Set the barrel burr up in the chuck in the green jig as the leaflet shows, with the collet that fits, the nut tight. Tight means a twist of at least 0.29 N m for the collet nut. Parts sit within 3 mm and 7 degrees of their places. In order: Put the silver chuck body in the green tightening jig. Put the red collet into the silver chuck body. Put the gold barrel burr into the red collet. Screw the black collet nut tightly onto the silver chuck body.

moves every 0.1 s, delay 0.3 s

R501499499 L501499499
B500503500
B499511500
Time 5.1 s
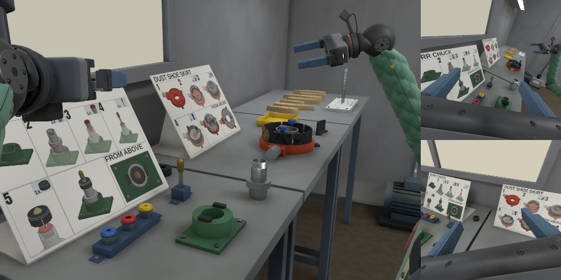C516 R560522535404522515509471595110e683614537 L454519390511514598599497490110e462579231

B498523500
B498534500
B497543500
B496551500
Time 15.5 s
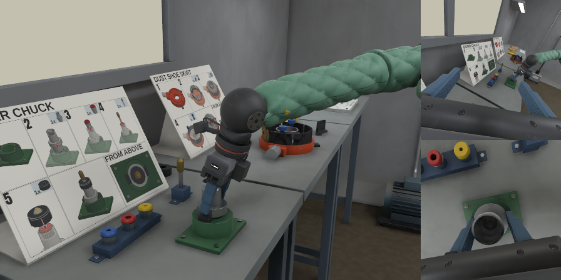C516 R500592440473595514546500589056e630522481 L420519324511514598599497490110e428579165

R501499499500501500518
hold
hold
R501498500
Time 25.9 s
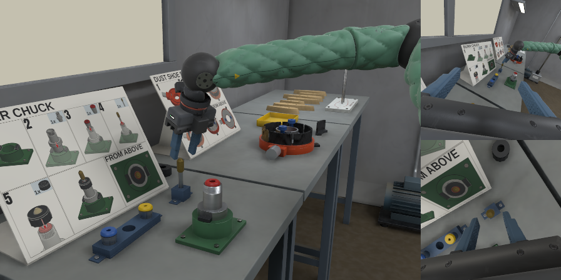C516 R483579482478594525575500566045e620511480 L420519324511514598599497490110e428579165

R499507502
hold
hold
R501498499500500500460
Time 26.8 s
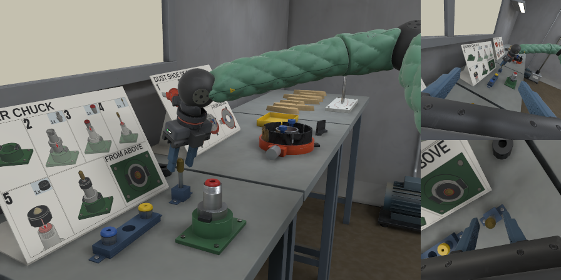C516 R481587484479594525576500566039e617512481 L420519324511514598599497490110e428579165

hold
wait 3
R501486499e496498500
R501473498
R505463491501499500500
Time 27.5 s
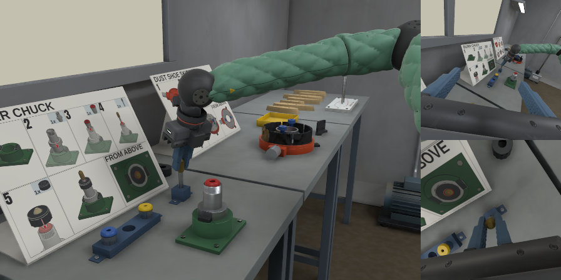C516 R481587484479594525576500566017e617512481 L420519324511514598599497490110e428579165

R509460482
R514464470500498500500
R518472461499497500500e510496496
R520477458500496500500e510499497
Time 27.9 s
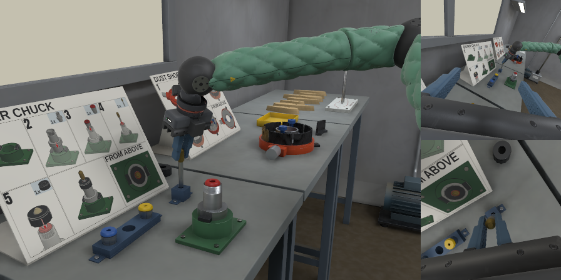C516 R482575482478594525575500566017e620509479 L420519324511514598599497490110e428579165

R520479458500497500500
R520479457499497500500
R521478455499496500500
R521478456500496499500
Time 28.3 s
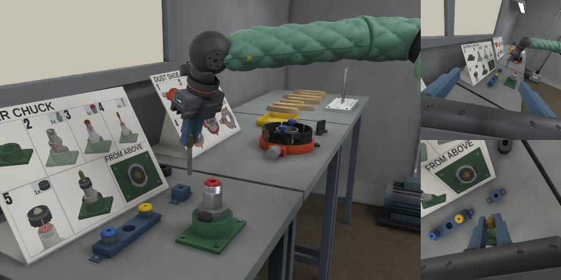C516 R488565468477594525572500569017e625508477 L420519324511514598599497490110e428579165

R519480459500497499500
R514492469e500495498
R509503481499499500500e498501501
R505506492499499500500
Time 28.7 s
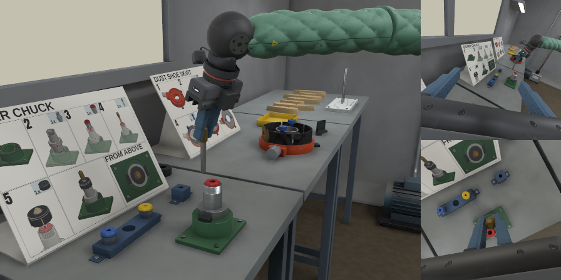C516 R496556450476594523569500573017e631505474 L420519324511514598599497490110e428579165

R503502497
hold
hold
R500500500
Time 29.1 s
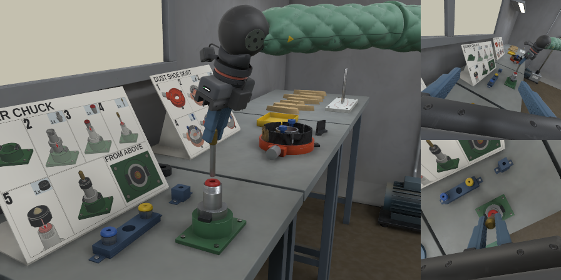C516 R500555441476594522567500574017e632505473 L420519324511514598599496490110e428580165

R500503500
R500510500
R501516500
R501520500
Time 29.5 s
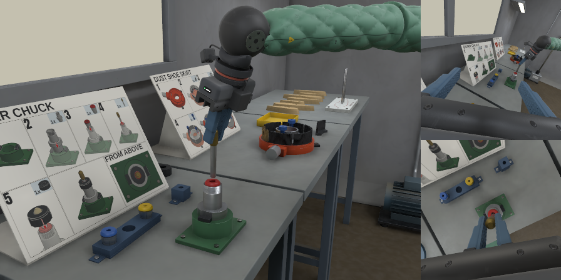C516 R500556440476594522567500574017e632505473 L420519324511514598599497490110e428579165

R502521500
R502519499
R501516499
R501513500e493504504
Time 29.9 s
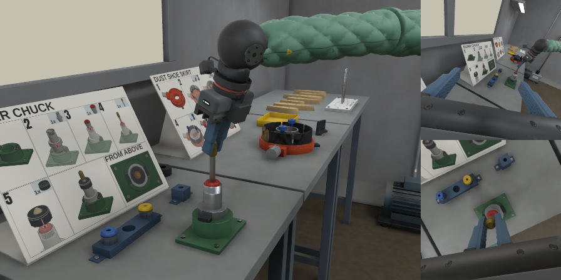C516 R500564440476594522567500574017e631507475 L420519324511514598599497490110e428579165

R501510500e494504504
R502505500e495502502
Re495499500
hold
